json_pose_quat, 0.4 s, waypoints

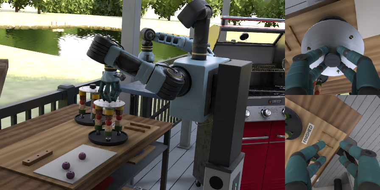R 437 -251 282, 0 0 -100, -82 -57 0, 27, tips 19 -22 131, 19 22 131, -19 22 131, -19 -22 131. L 453 52 215, 0 0 -100, 21 98 0, 15, tips 19 16 131, 19 -15 131, -19 -16 132, -19 15 131. Base. Camera -467 1403 639, 47 -85 -24, -87 -50 6
{"right": {"position": [0.437, -0.251, 0.282], "rotation": [0.000, -0.887, 0.462, 0.001], "gripper": 0.027, "thumb": [0.019, -0.022, 0.131], "index": [0.019, 0.022, 0.131], "middle": [-0.019, 0.022, 0.131], "ring": [-0.019, -0.022, 0.131]}, "left": {"position": [0.453, 0.052, 0.215], "rotation": [0.000, -0.106, -0.994, 0.001], "gripper": 0.015, "thumb": [0.019, 0.016, 0.131], "index": [0.019, -0.015, 0.131], "middle": [-0.019, -0.016, 0.132], "ring": [-0.019, 0.015, 0.131]}, "base": [0.000, 0.000, 0.000]}

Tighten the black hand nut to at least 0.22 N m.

{"right": {"position": [0.438, -0.251, 0.282], "middle": [-0.019, 0.021, 0.131]}, "left": {"position": [0.453, 0.053, 0.214], "rotation": [0.001, -0.025, -1.000, 0.000], "gripper": 0.000, "thumb": [0.019, 0.018, 0.131], "index": [0.019, -0.007, 0.131], "middle": [-0.019, -0.015, 0.131], "ring": [-0.019, 0.009, 0.131]}}
